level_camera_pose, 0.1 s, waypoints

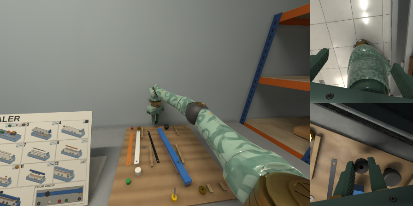R 4 363 614, -1 100 0, 75 1 66, 23. L -368 361 -223, 6 100 -5, 25 3 97, 110. Base. Head -46 20. Camera 424, 0 35 94, 100 0 0
R501591403499600500575501566023 L408590194506600495525503597110 B500500500 E500500

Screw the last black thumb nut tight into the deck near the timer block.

R501585403499600500575501566000 L408590195504600496525503597110
